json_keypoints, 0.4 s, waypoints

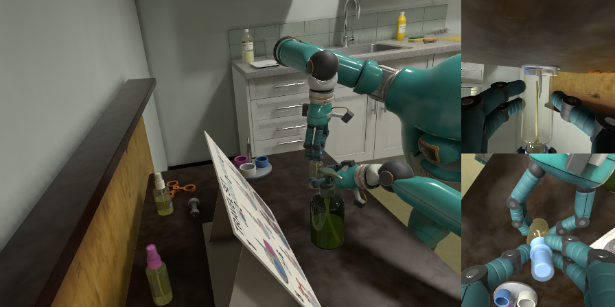R 399 -202 147, 0 -8 -100, 91 41 -3, 14, tips 0 -15 144, 12 15 145, -12 17 146. L 400 -199 74, 5 -94 -35, 100 5 0, 28, tips 0 23 144, 12 -22 146, -12 -22 146. Base. Camera 1008 403 527, -45 -80 -39, -84 53 -11
{"right": {"points": [398.4, -192.3, 266.4, 383.4, -208.5, 147.3, 414.0, -194.6, 146.3], "thumb": [0.0, -15.0, 143.9], "index": [11.5, 14.8, 145.4], "middle": [-11.5, 16.6, 146.2]}, "left": {"points": [394.4, -87.0, 115.5, 424.4, -198.1, 73.8, 376.5, -200.6, 73.5], "thumb": [0.0, 23.0, 144.5], "index": [11.5, -22.0, 146.1], "middle": [-11.5, -22.1, 146.2]}, "base": [0.0, 0.0, 0.000]}

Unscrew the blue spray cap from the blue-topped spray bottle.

{"right": {"points": [398.5, -191.5, 270.0, 390.8, -207.2, 150.8, 407.0, -195.6, 149.9], "thumb": [0.0, 12.8, 128.0], "index": [11.5, -7.1, 135.5], "middle": [-11.5, -9.3, 134.9]}, "left": {"points": [394.3, -87.0, 115.5, 417.0, -198.5, 73.8, 383.9, -200.2, 73.6], "thumb": [0.0, -6.5, 131.2], "index": [11.5, 2.9, 136.0], "middle": [-11.5, 5.3, 133.7]}}
